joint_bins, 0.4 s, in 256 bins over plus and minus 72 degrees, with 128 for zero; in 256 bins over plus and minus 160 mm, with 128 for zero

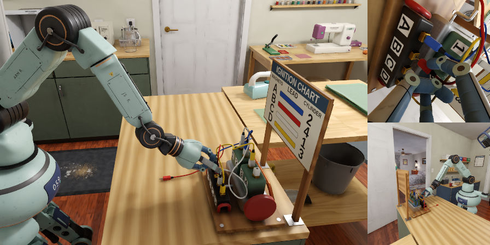R joints 18 36 109 -34 -29 21, 641 -154 963, 81 -1 -58, 58 1 81, 18, tips 0 28 103, 12 -2 143, -11 -3 142. Torso joints 292. Base. Camera 452 -806 1514, 11 86 -50, 99 -13 -1

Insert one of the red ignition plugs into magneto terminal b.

128 131 127 131 126 125 42 128 128 128 128 128 128 128 128 128 128 128 128 128
